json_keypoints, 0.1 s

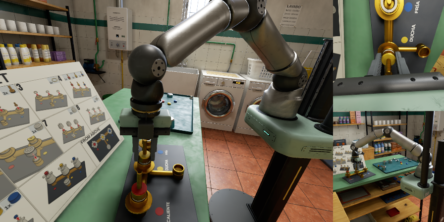R 606 329 945, 0 0 -100, -99 -11 0, 29. Base. Camera 578 654 1210, -5 -92 -39, -100 2 8
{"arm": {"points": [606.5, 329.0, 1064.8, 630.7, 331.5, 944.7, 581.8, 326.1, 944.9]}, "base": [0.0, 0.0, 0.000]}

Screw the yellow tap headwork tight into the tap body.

{"arm": {"points": [607.8, 328.8, 1063.9, 616.8, 325.0, 943.9, 598.2, 332.4, 943.9]}, "base": [-0.1, 0.0, 0.000]}
